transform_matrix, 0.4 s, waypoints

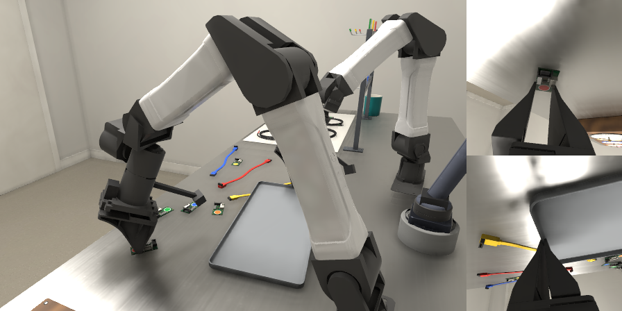R 306 -73 819, 43 12 -89, -23 97 2, 2. L 464 322 814, 26 33 -91, -79 61 0, 24. Camera 18 665 1193, 51 -78 -35, -84 -54 -2
right matrix: -0.872 -0.232 0.431 0.306 -0.199 0.973 0.120 -0.073 -0.447 0.019 -0.894 0.819; gripper: 0.002
left matrix: -0.559 -0.789 0.256 0.464 -0.718 0.614 0.327 0.322 -0.416 -0.001 -0.910 0.814; gripper: 0.024

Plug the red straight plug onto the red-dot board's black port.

right matrix: -0.871 -0.235 0.431 0.305 -0.204 0.972 0.116 -0.073 -0.446 0.013 -0.895 0.821; gripper: 0.000
left matrix: -0.540 -0.805 0.245 0.463 -0.735 0.593 0.329 0.321 -0.411 -0.002 -0.912 0.815; gripper: 0.014
